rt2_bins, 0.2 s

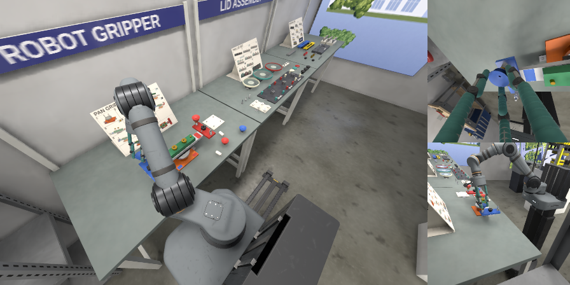R 561 45 160, -16 39 -91, 34 -84 -42, 46. Base. Camera -7 113 791, 44 -47 -77, -73 -69 0

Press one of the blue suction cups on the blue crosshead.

0 128 128 130 128 128 128 180 128 128 128
